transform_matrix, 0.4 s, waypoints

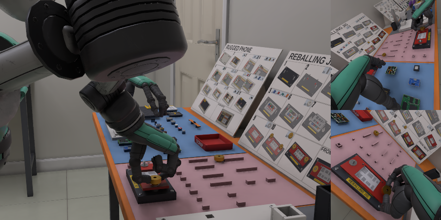R 436 -30 31, -1 1 -100, 98 18 -1, 10, tips 12 29 106, 18 64 108, 6 44 68, -10 40 60, -20 39 55. L 478 322 89, 0 -30 -95, -63 75 -23, 96, tips 15 12 123, 21 -106 124, 4 -106 125, -13 -107 122, -28 -104 102. Base. Camera 276 -734 335, 24 95 -21, 97 -25 0
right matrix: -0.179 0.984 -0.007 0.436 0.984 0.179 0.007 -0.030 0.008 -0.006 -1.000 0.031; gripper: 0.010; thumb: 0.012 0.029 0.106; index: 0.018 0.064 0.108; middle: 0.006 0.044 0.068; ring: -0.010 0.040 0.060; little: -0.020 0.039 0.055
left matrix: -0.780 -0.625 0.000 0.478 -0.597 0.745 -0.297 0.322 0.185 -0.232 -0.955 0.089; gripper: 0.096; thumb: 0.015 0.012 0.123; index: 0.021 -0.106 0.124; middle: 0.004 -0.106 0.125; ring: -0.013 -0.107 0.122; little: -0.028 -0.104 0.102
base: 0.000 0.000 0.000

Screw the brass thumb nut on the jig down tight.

right matrix: 0.360 0.933 -0.001 0.435 0.933 -0.360 0.007 -0.032 0.006 -0.003 -1.000 0.030; gripper: 0.000; thumb: 0.021 0.047 0.097; index: 0.022 0.045 0.098; middle: 0.006 0.044 0.064; ring: -0.010 0.041 0.058; little: -0.021 0.040 0.052
left matrix: -0.780 -0.625 0.000 0.478 -0.597 0.745 -0.296 0.321 0.185 -0.231 -0.955 0.090
